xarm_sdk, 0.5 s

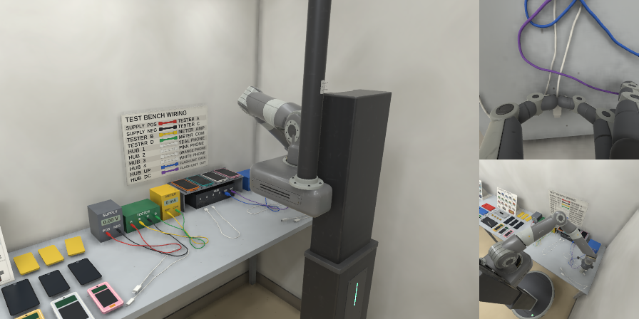R 447 -430 20, 2 -1 -100, 99 -14 2, 0, tips 0 -14 158, 30 115 165, 0 6 160, -30 110 169. Base. Camera -559 854 721, 71 -64 -30, -67 -74 1
arm.set_servo_cartesian([446.9, -430.1, 20.3, 178.7, 0.2, 82.0])
arm.set_gripper_position(0)
arm.move_thumb(0.0, -14.0, 157.6)
arm.move_index(30.3, 114.8, 165.4)
arm.move_middle(0.0, 6.4, 160.2)
arm.move_ring(-30.3, 109.9, 168.7)
base.move(0.0, 0.0, 0.0)

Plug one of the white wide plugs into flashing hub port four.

arm.set_servo_cartesian([447.2, -430.3, 45.9, 178.9, 0.1, 82.1])
arm.move_thumb(0.0, -11.0, 156.1)
arm.move_index(30.3, 115.2, 165.4)
arm.move_middle(0.0, 0.9, 156.9)
arm.move_ring(-30.3, 108.3, 168.9)
